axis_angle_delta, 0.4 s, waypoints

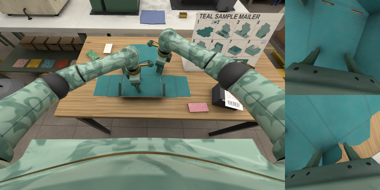R 591 -110 887, 20 1 -98, 92 -36 19, 70. L 467 18 866, 0 -18 -98, -100 0 0, 79. Base. Head 0 62. Camera 118 0 1389, 47 0 -88, 0 -100 0

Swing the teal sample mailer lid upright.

right position: -0.8 0.0 -0.2; rotation: 0.27 0.93 0.25 0.1
left position: 0.1 0.0 -0.8; rotation: 0.11 0.99 -0.03 0.4
base: 0.0 0.0 0.0
head: -0.1 -0.1
